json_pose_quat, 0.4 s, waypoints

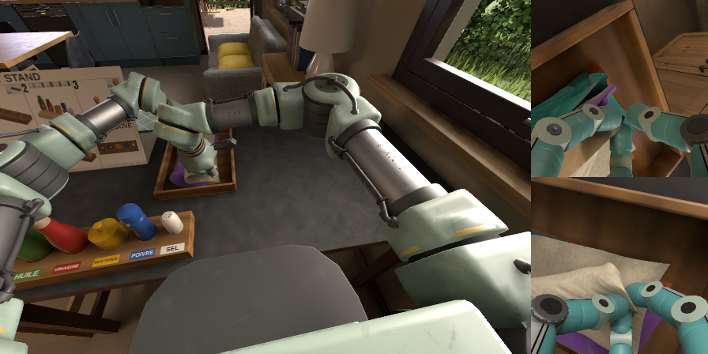R 542 91 48, 39 -2 -92, -86 34 -37, 0, tips 0 0 138, 10 8 148, -7 6 146. L 755 165 65, 56 -16 -81, 83 10 55, 5, tips 0 15 147, 8 -3 146, -8 -3 146. Base. Head -10 48. Camera 105 -12 477, 65 -12 -75, -17 -98 0
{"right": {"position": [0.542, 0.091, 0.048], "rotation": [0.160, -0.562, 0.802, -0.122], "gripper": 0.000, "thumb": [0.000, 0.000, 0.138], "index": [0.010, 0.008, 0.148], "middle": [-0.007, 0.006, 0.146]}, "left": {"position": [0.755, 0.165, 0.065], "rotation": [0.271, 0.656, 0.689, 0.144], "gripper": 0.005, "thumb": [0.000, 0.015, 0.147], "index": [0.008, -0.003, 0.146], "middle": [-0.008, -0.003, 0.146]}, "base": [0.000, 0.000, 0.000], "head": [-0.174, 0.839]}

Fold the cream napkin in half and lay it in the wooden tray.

{"right": {"position": [0.542, 0.087, 0.049], "rotation": [0.169, -0.549, 0.809, -0.123], "thumb": [0.000, 0.005, 0.135], "index": [0.003, 0.002, 0.144], "middle": [-0.003, 0.002, 0.144]}, "left": {"position": [0.752, 0.153, 0.078], "gripper": 0.000, "thumb": [0.000, 0.014, 0.147], "index": [0.003, -0.003, 0.144], "middle": [-0.005, -0.003, 0.145]}, "head": [-0.176, 0.839]}
